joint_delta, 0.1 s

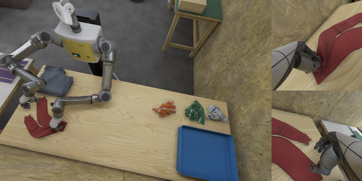R joints 43 60 -57 128 34 -110 116, 570 -318 76, 0 -1 -100, 63 -77 0, 52, tips 13 16 133, 26 85 136, 6 82 135, -11 82 131. L joints 51 14 -54 90 22 -79 49, 678 -66 31, -1 1 -100, -94 34 1, 0, tips 20 -55 131, 28 -62 138, 8 -58 137, -11 -51 131. Torso joints 690. Base. Camera 766 507 1150, -43 -1 -90, -17 98 8

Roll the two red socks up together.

R545496503438528538455503t500499500i500502500m500504500r500504500 L500500500500500500500501t504469480i491532485m497517491r500500500
